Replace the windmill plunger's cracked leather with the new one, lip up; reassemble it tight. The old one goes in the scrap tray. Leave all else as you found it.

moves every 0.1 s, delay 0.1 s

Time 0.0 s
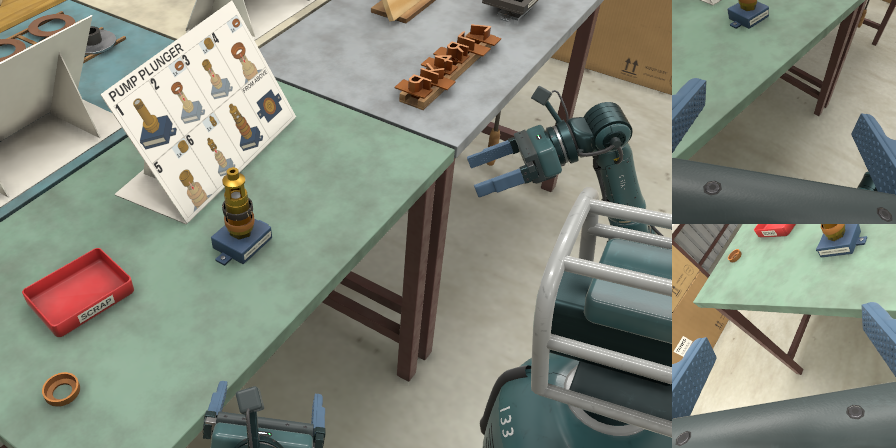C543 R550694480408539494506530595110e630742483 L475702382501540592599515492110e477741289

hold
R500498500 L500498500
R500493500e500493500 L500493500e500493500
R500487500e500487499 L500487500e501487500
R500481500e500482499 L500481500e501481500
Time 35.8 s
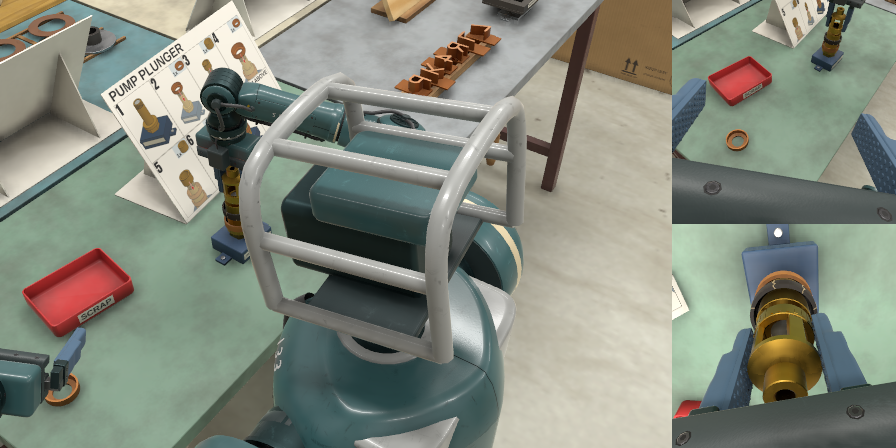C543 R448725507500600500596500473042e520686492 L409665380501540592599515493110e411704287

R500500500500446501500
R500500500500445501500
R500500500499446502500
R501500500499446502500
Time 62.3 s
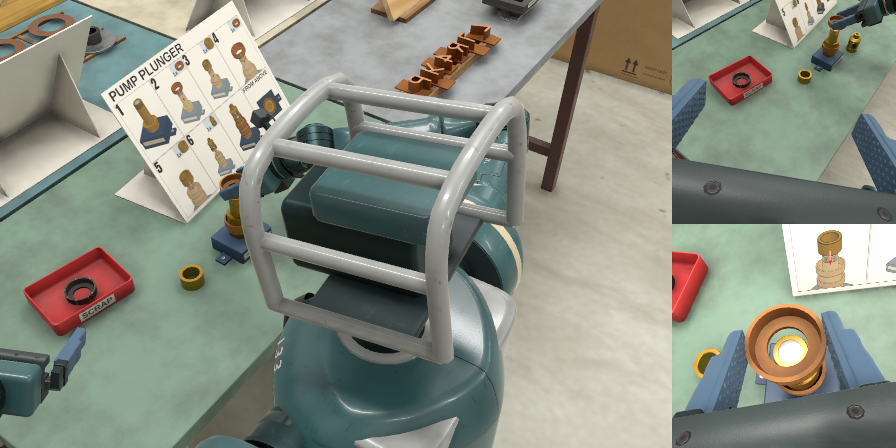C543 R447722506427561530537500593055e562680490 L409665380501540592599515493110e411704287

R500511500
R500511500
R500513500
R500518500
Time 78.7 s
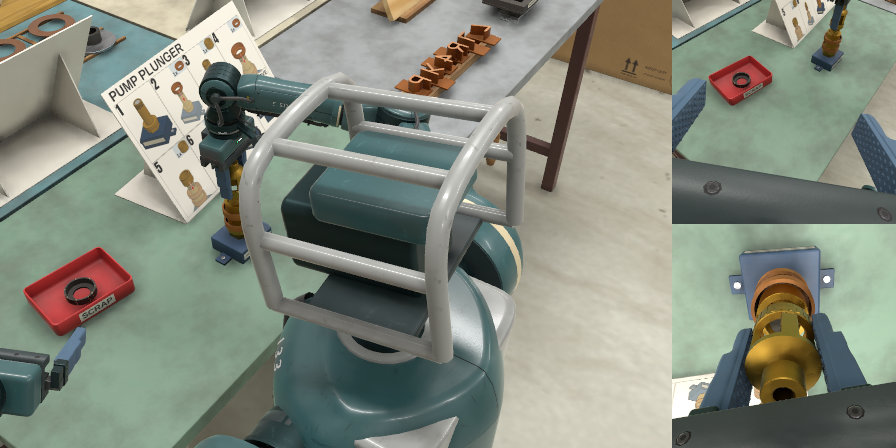C543 R448723507500600500456500410042e522678494 L409665380501540592599515492110e411704287

R500506500
R500504500
R500502500500504500500
R500500499499522500500
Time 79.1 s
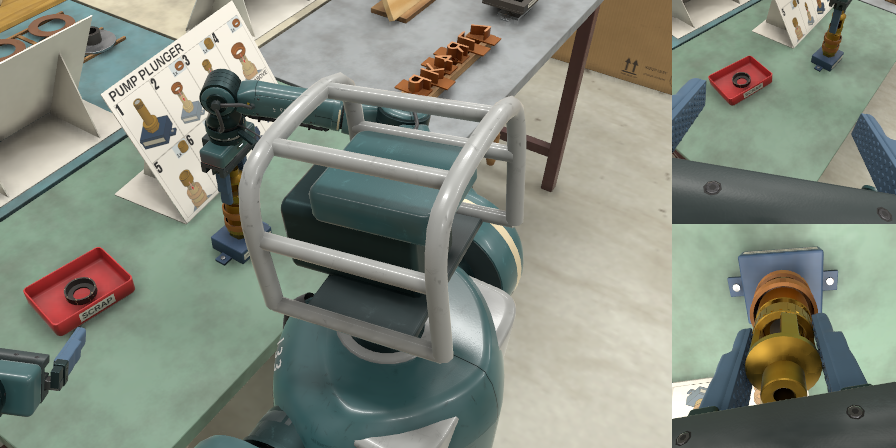C543 R448726507500600501454501411042e522679494 L409665380501540592599515493110e411704287

R500501499499542500500e501499500
R500501499499551500500
R500501499499554499500
R500501499499554499500
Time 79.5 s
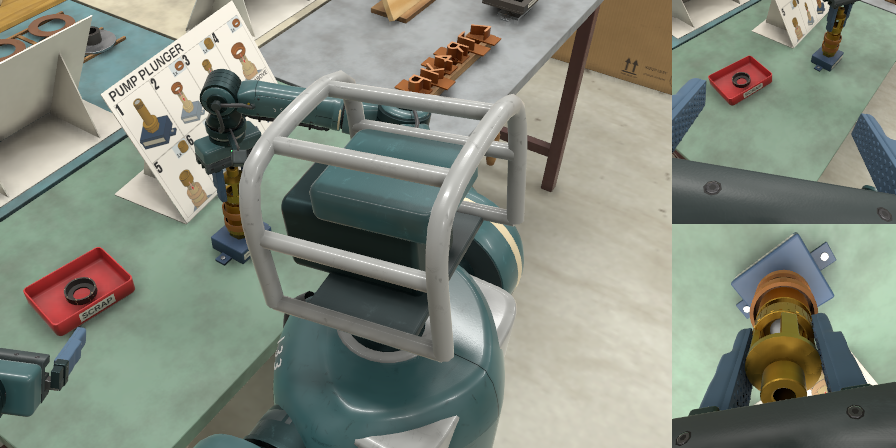C543 R448726507500600501407500464042e522679494 L409665380501540592599515493110e411704287

R500501499499553499500
R500501499499553499500
R500501499499553499500
R499501499499553499500
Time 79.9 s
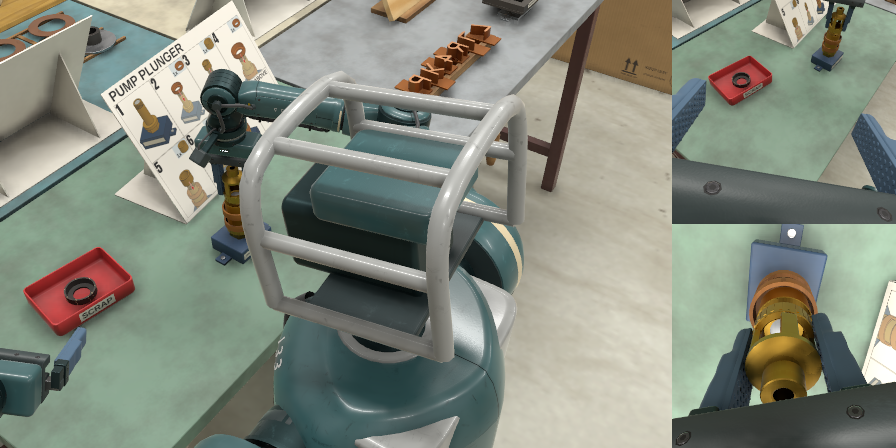C543 R449726507500600501410499543042e522680494 L409664380501540592599515492110e411704287

R499501499498553499500
R499501499498554499500
R499501499499553499500
R499501499499553499500
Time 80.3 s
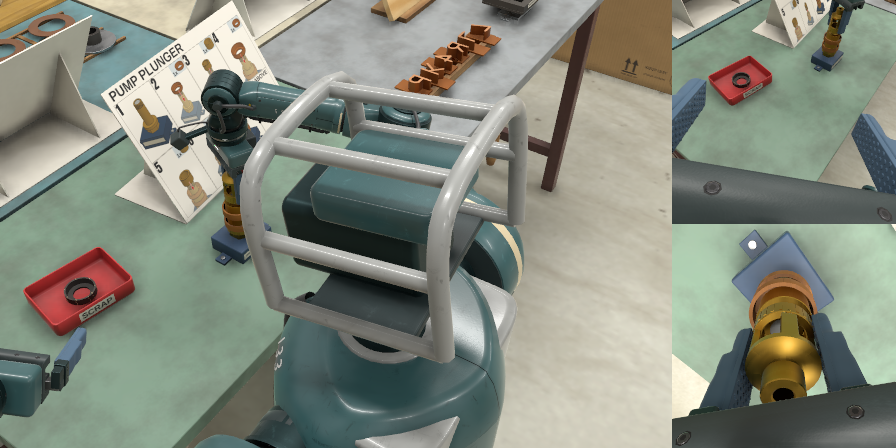C543 R449726507500600501469499595042e522681494 L409664380501540592599515493110e411704287

R499501499498553499500
R498501500498553499500
R498501500498553499500e498498500
R499501500498554499500
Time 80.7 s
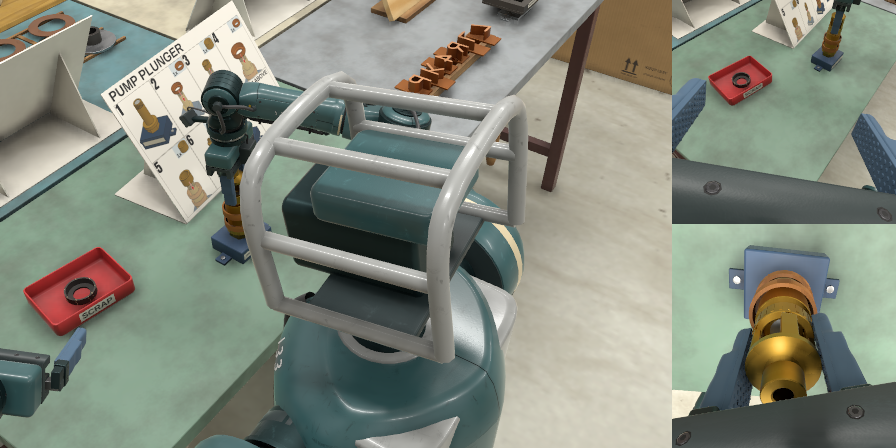C543 R449726507500600502547499588042e522681494 L410664380501540592599515493110e411704287

R499501500498554499500
R499501501498553499500
R499501501498553499500
R499501501498554499500
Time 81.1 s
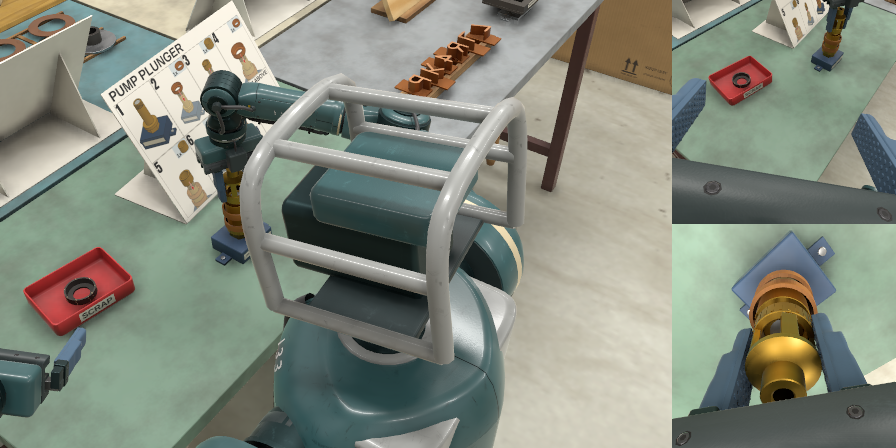C543 R448726506500600501596500527042e522682493 L409664380501540592599515493110e411704287

R499501501499554500500
R499501501499554499500
R500501501499553499500
R500501501499553499500
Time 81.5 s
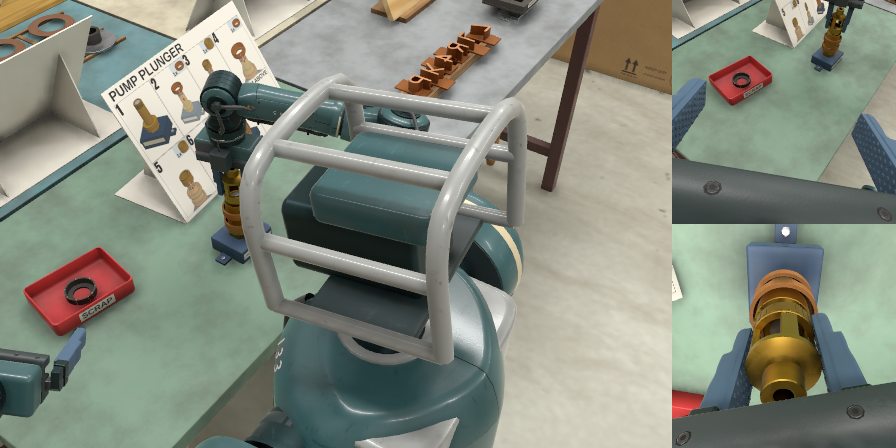C543 R448726506500600501585501448042e521683493 L409664380501540592599515493110e411704287

R500501501499554499500
R501501501499554499500
R501501501499550499500
R501501501498531499500
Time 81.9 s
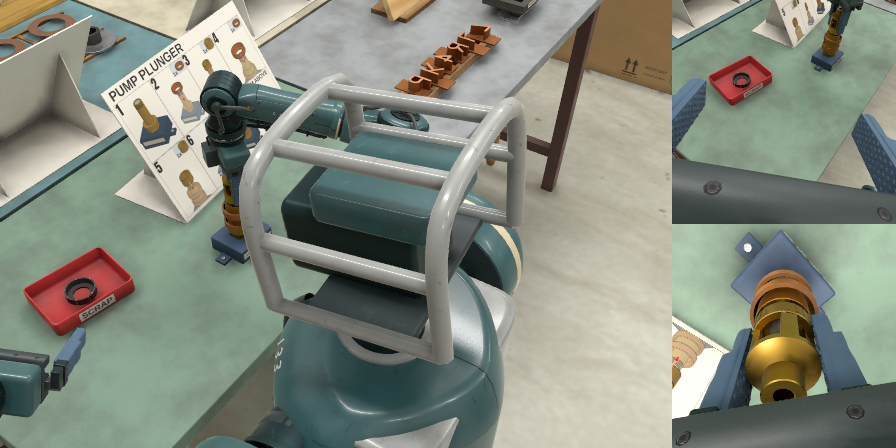C543 R448726507500600501523501403042e521684493 L409665380501540592599515493110e411704287

hold
hold
hold
R500500500500500500500
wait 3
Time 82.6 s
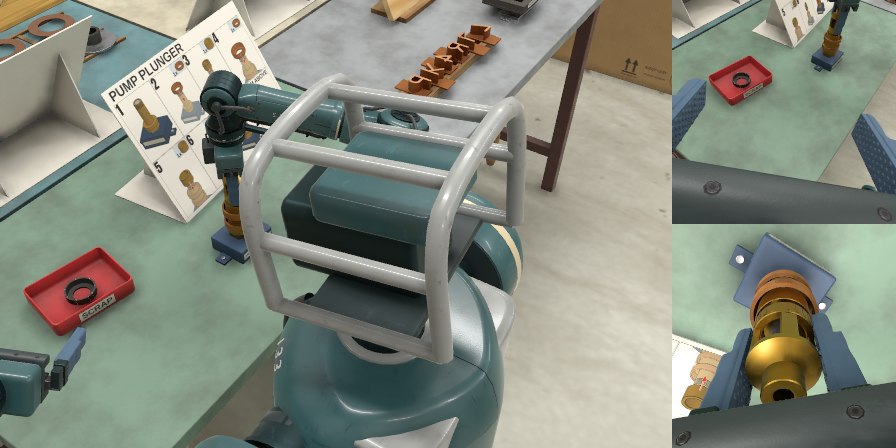C543 R448726507500600501514501401042e521685493 L409665380501540592599515492110e411704287

R500499500
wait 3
R501500500499477500512
R501501500499454500500
R500501500499446500500
R500500500500446500500
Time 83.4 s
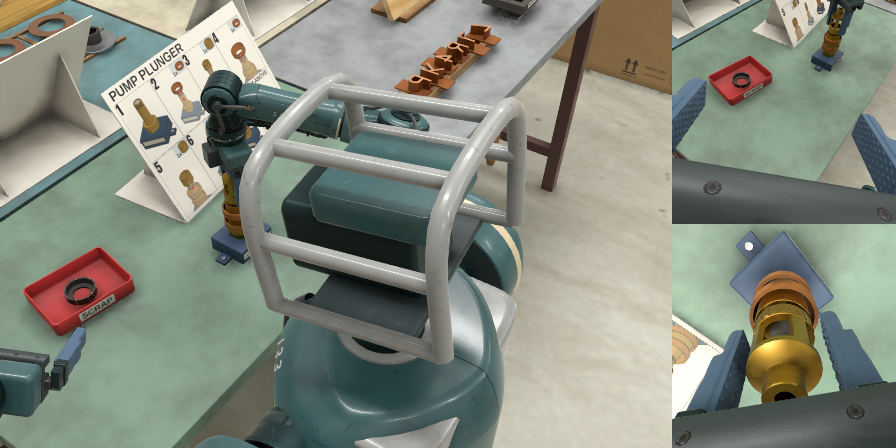C543 R448726507500600500563500422054e521684493 L409664380501540592599515493110e411704287

R500500500500446501500
R500500500500446501500
R500500500500445501500
R500500500500445501500
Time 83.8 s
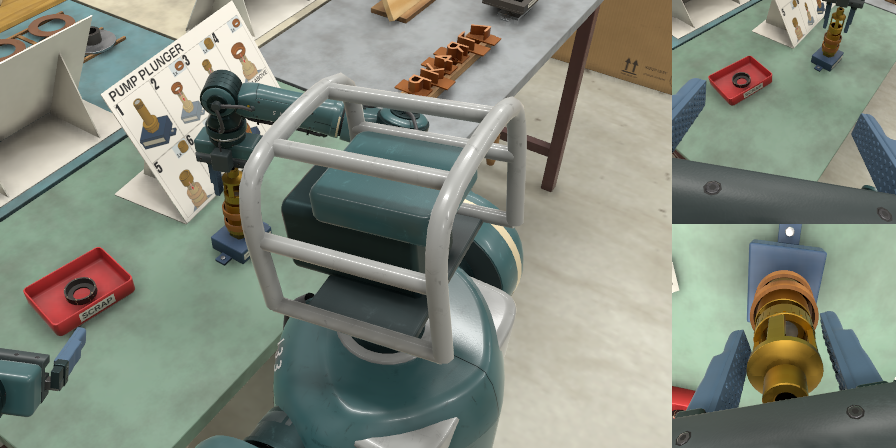C543 R448726507500600500600500494054e521683493 L409665380501540592599515493110e411704287

R500500500500446501500
R500499500500446501500
R500499500500446501500
R500500500500446501500
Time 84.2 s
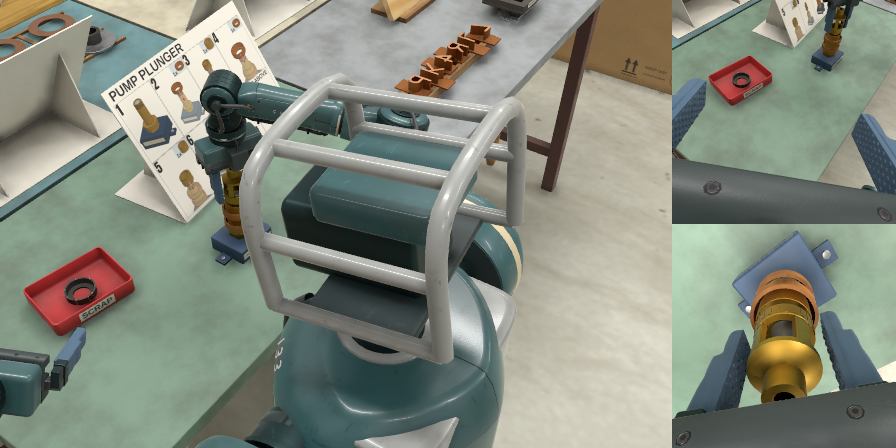C543 R448726507500600500572500569054e522682493 L409665380501540592599515493110e411704287

R500500500500446501500
R500500500500446501500
R500500500500446501500
R500500500500446501500
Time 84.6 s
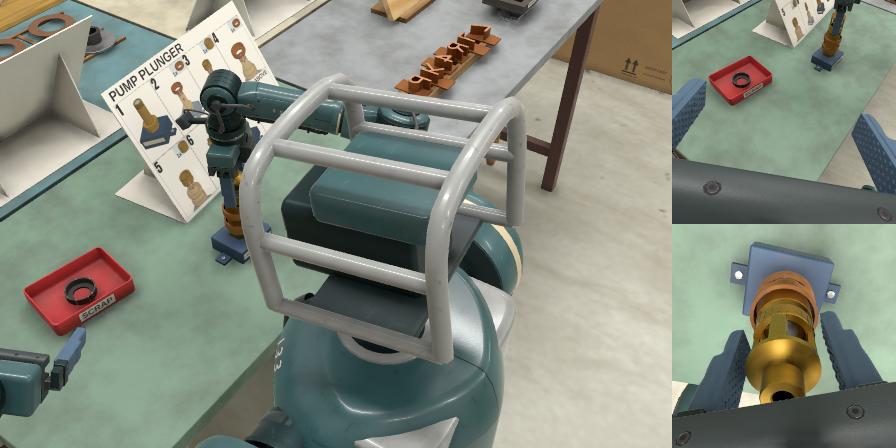C543 R448726507500600500498500600054e522681494 L409665380501540592599515493110e411704287

R500499500500446501500
R500499500500446501500
R500500500500446501500
R500500500500446501500
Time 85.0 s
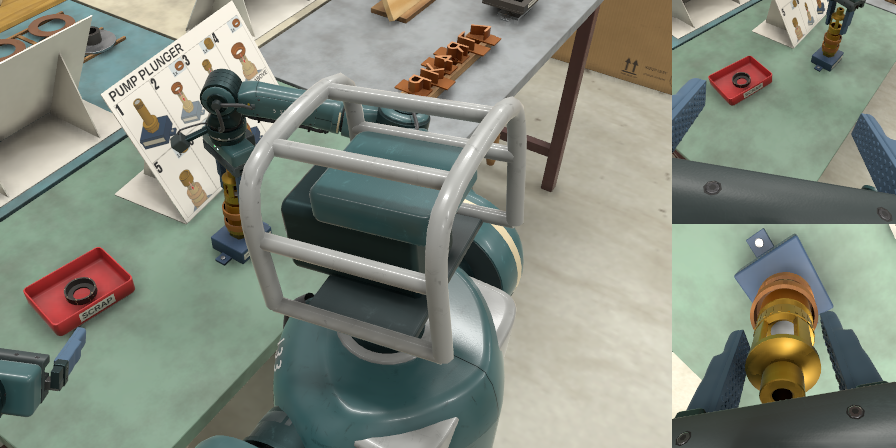C543 R448726507500600500425500566054e522681494 L409665380501540592599515493110e411704287

R500500500500445501500
R500500500500446501500
R500500500500446501500e499494501
R500499500500446501500
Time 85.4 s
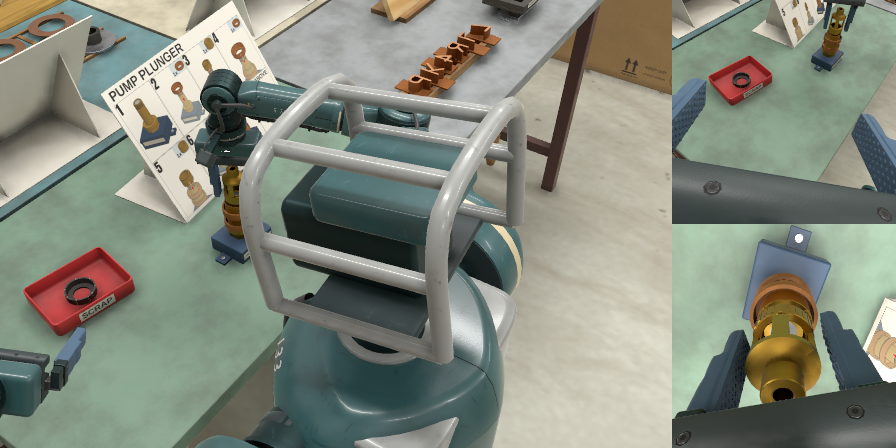C543 R448726507500600500401500490054e522679494 L409665380501540592599515492110e411704287

R500499500500446501500
R500500500500445501500
R500500500500446501500
R500500500500450500460
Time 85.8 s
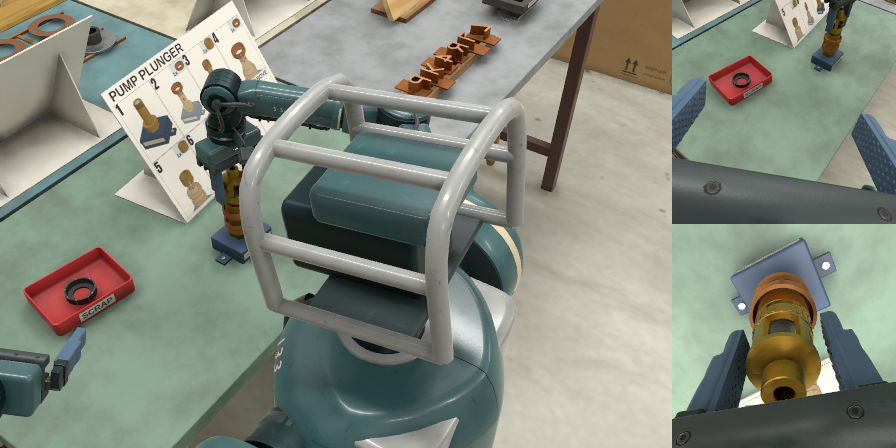C543 R448726507500600500440500420054e522678494 L409665380501540592599515492110e411704287

R500501500501469500460
R500501500500493500460
R500501500500521500460
R500501500500544500490
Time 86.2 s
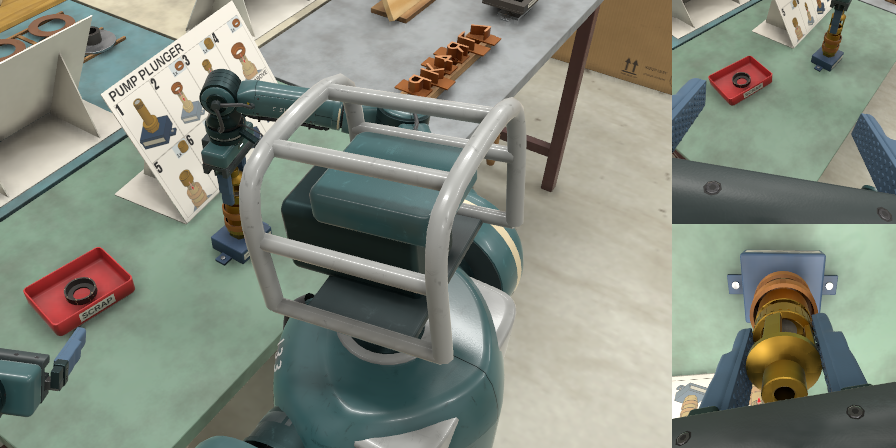C543 R448726507500600501452501412042e522678494 L409664380501540592599515493110e411704287

R500501499499553500490
R500501499499555500490
R500501499499555499500
R500501499499554499500
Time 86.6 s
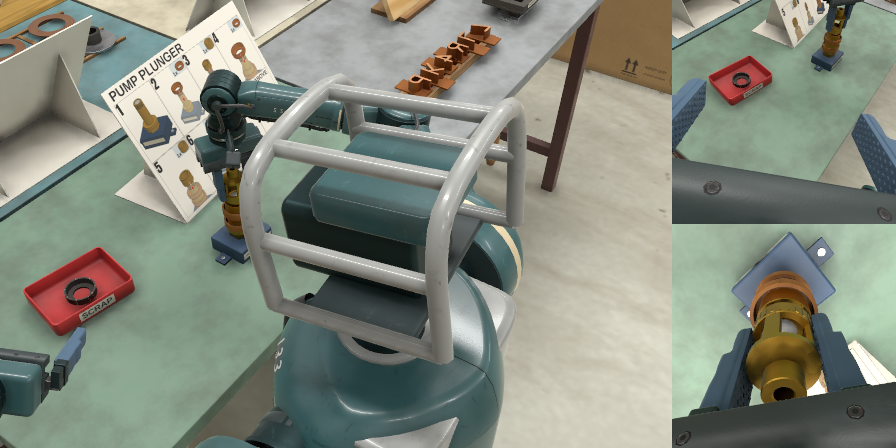C543 R448726507500600501403500475042e522679494 L409665380501540592599515492110e411704287

R500501499499554499500
R500501499499554499500
R499501499499555499500
R499501499499555499500
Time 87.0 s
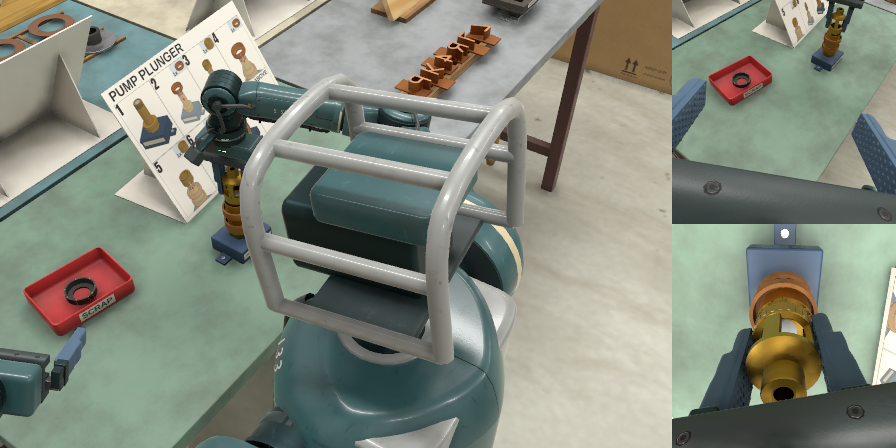C543 R449726507500600501416499555041e522680494 L409664380501540592599515492110e411704287

R499501499499554499500
R499501499499553499500
R499501499499554499500
R499501500498555499500
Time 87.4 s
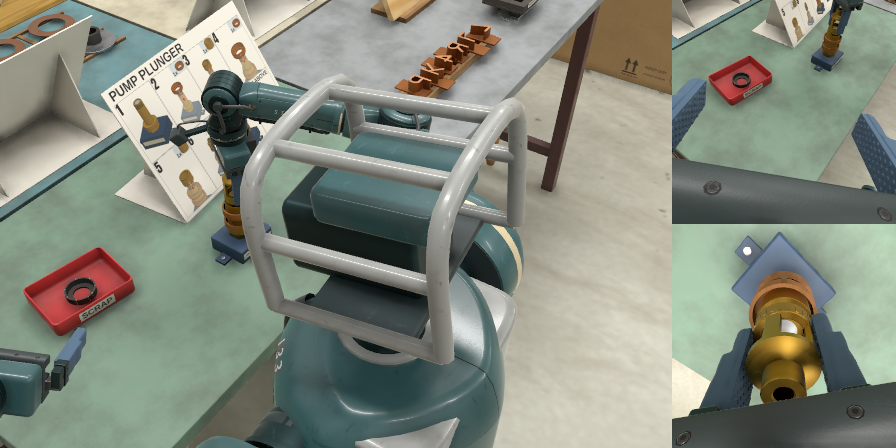C543 R449726507500600501484499599041e522681494 L409664380501540592599515492110e411704287

R499501500498554499500
R499501500498554499500e497498500
R499501500498554499500
R499501500498555499500
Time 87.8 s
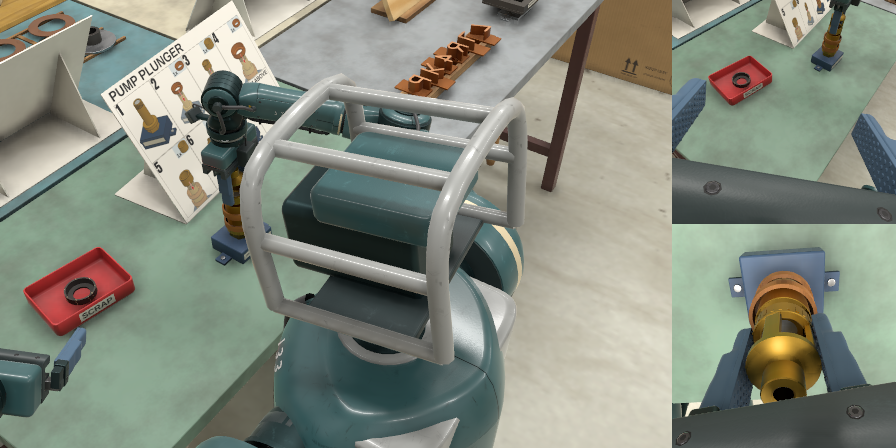C543 R449726507500600502561499579041e522681494 L409664380501540592599515493110e411704287

R499501500498554499500
R499501500498554499500
R499501501499554500500
R499501501499554500500
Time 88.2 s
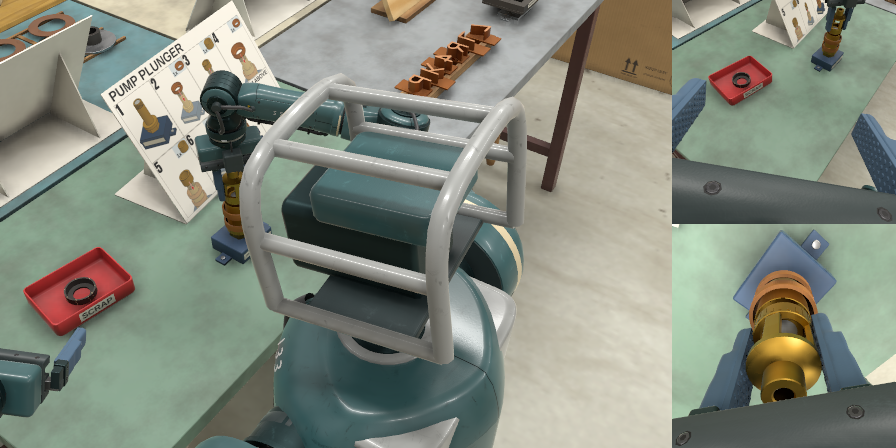C543 R448726507500600501600500508041e522682493 L409664380501540592599515493110e411704287

R499501501499555499500
R500501501499555499500
R500501501499555499500
R500501501499554499500
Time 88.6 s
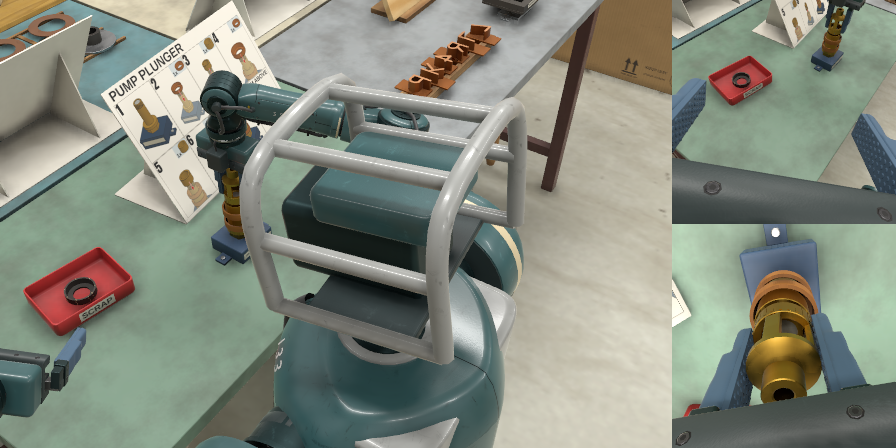C543 R448726507500600501573501432041e521684493 L409665380501540592599515493110e411704287

R500501501499554499500
R500501500499551499500
R500501500499532499500
R500501500498511499500
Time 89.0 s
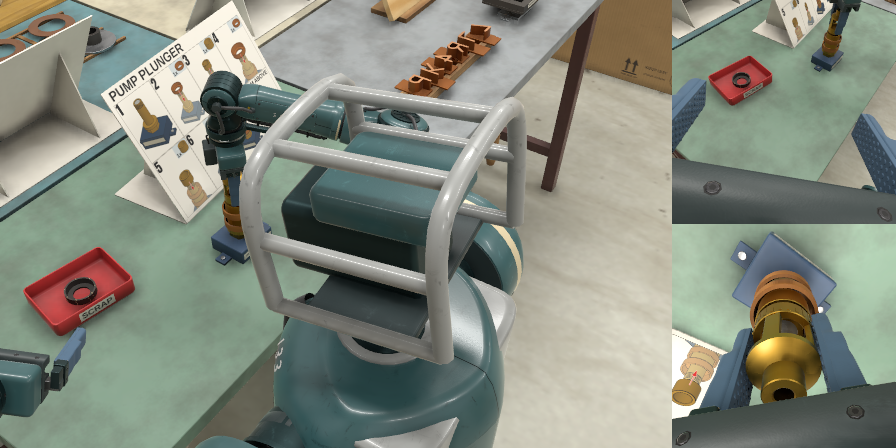C543 R448726507500600501515501401041e521685493 L409664380501540592599515492110e411704287

hold
hold
R501501500499477500512
R501501500499454500500
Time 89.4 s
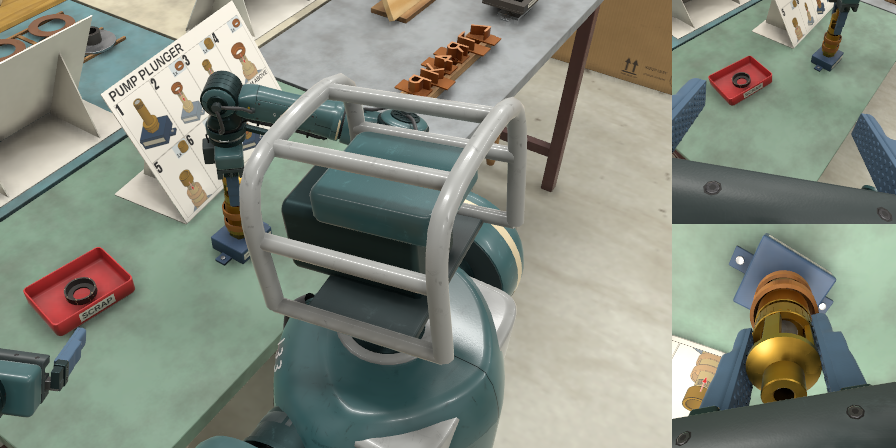C543 R448726507500600501526501403046e522685493 L409665380501540592599515493110e411704287

R500500500499446500500
R499499500499445500500
R499499500499446500500
R500500500500446501500
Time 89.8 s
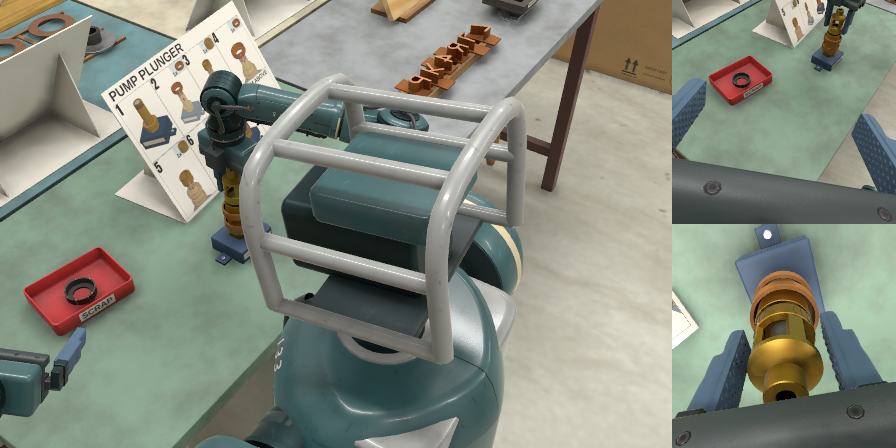C543 R448726507501600500589499454053e521684493 L409665380501540592599515493110e411704287

R500500500500446501500
R500499500500446501500
R500499500500446501500
R501500500500446501500
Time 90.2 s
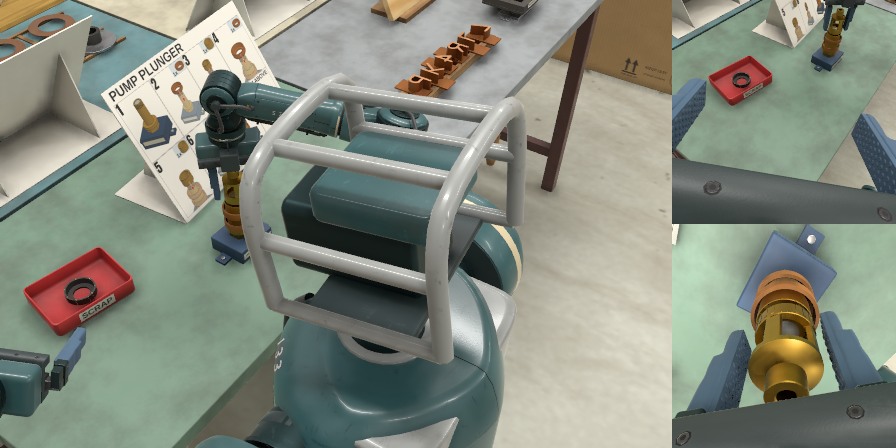C543 R448726507500600500594500534053e521683493 L409665380501540592599515493110e411704287

R500500500500446501500
R500500500500445501500
R500500500500446501500
R500500500500445501500
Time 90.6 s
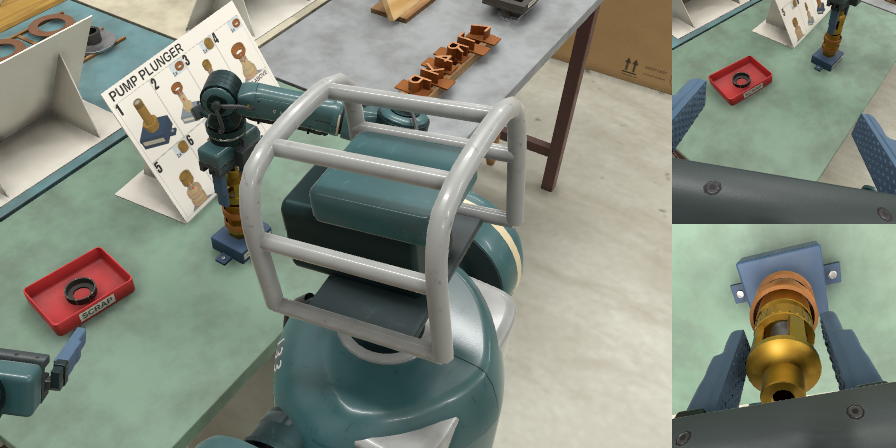C543 R448726507500600500539500592053e522682493 L409665380501540592599515493110e411704287

R500500500500446501500
R500500500500446501500
R500500500500446501500
R500500500500446501500
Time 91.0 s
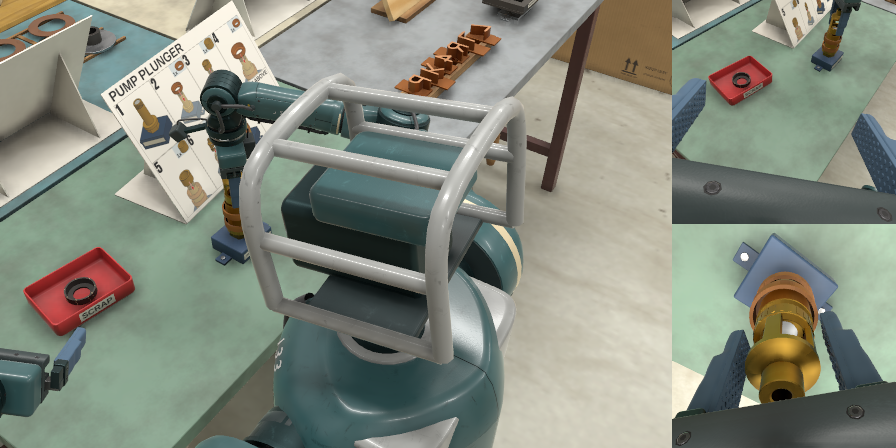C543 R448726507500600500458500591053e522681494 L409665380501540592599515493110e411704287

R500500500500446501500e500494501
R500500500500446501500
R500499500500445501500
R500500500500446501500
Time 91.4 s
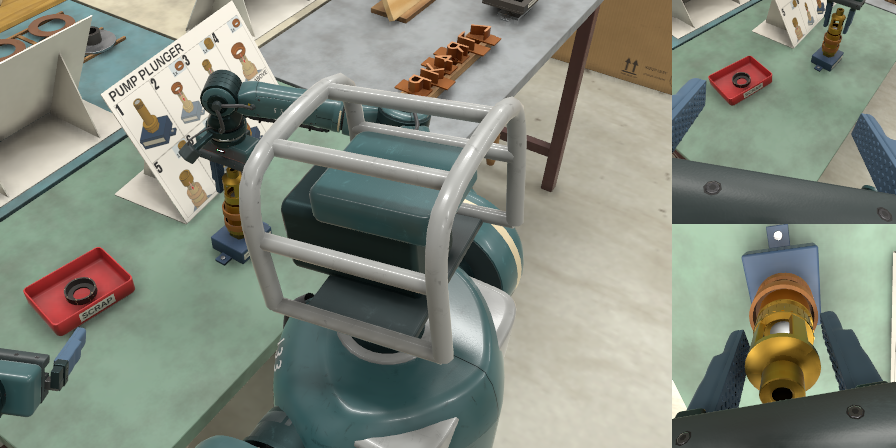C543 R448726507500600500405500530053e522679494 L409665380501540592599515493110e411704287

R500500500500446501500
R500500500500446500500
R500499500500446500500
R499500500500445501500
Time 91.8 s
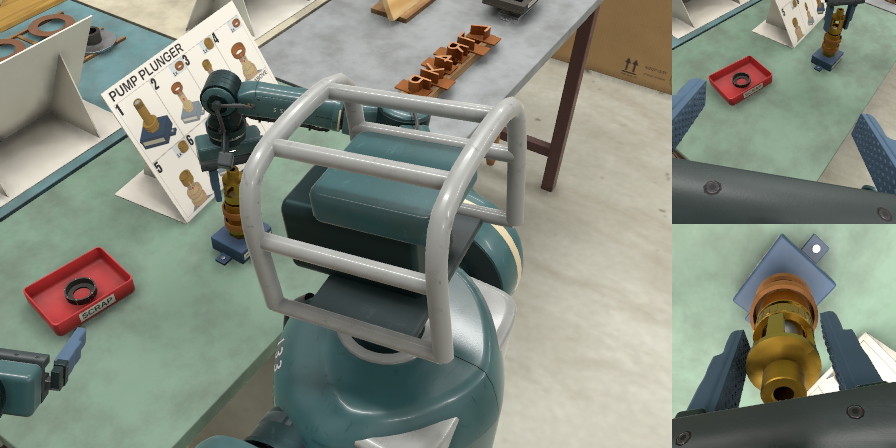C543 R448726507500600500413500451053e522679494 L409665380501540592599515493110e411704287

R500500500500446501500
R500500500500450501460
R500501500500469501460
R500501500500493500460
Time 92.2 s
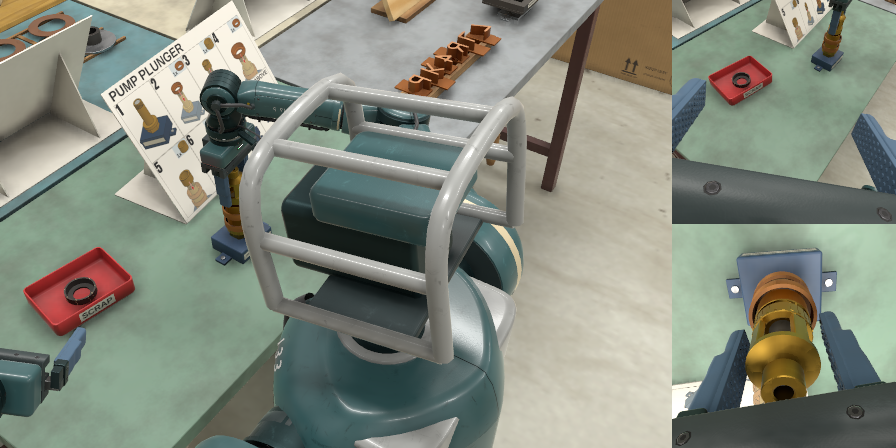C543 R448726507500600500463500407043e522679494 L409665380501540592599515493110e411704287

R500501500500521499460
R500501500500543499490
R500501499499553500490
R500501499499555499490
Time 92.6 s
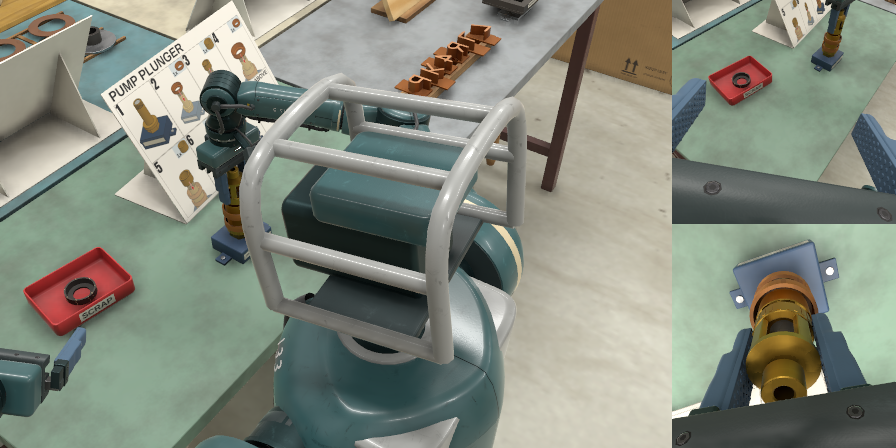C543 R448726507500600501421500439041e522679494 L409665380501540592599515492110e411704287

R500501499499554499500
R500501499499554499500
R500501499499555499500
R500501499499554499500
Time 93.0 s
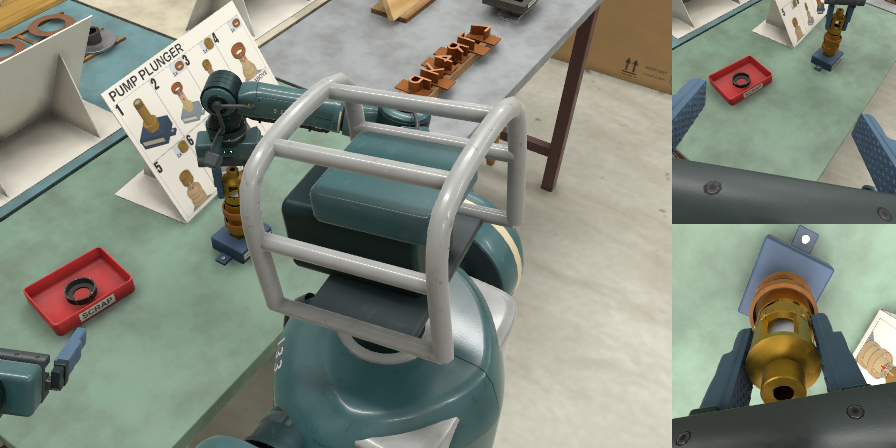C543 R448726507500600501401500517041e522680494 L409665380501540592599515492110e411704287

R499501499499554499500
R499501499499554499500
R499501499499554499500e498499500
R499501499499555499500
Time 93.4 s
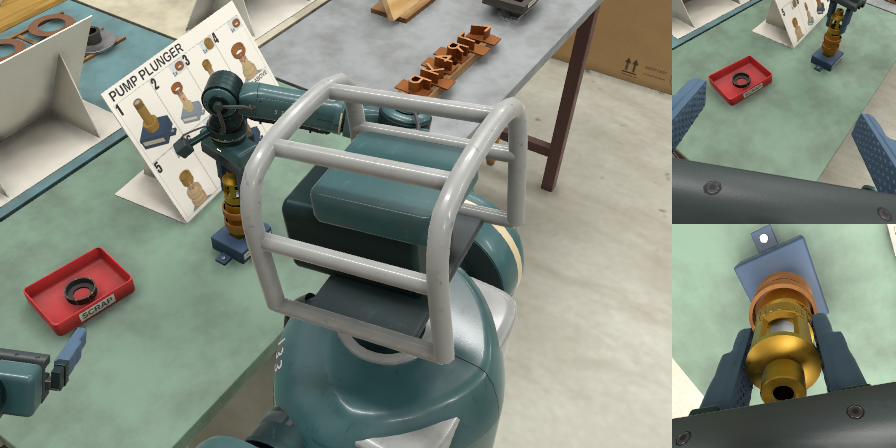C543 R449726507499600501445499584041e522681494 L409664380501540592599515492110e411704287

R499501499499554499500
R499501500498554499500
R499501500498554499500
R499501500498555499500
